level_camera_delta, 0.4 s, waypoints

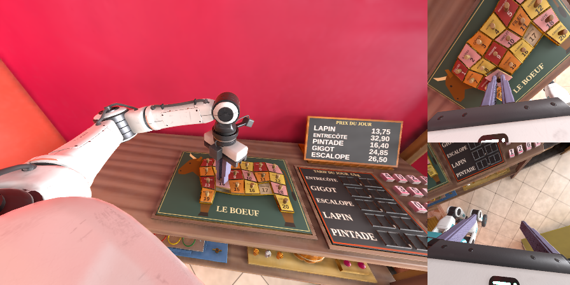R 465 197 -96, 0 100 0, 81 0 -59, 128. L 30 404 320, 0 100 0, 68 0 -73, 11. Base. Head 36 38. Camera 466, 0 62 79, 100 0 0

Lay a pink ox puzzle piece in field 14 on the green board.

L501507501500500500489 B500500500 E499500
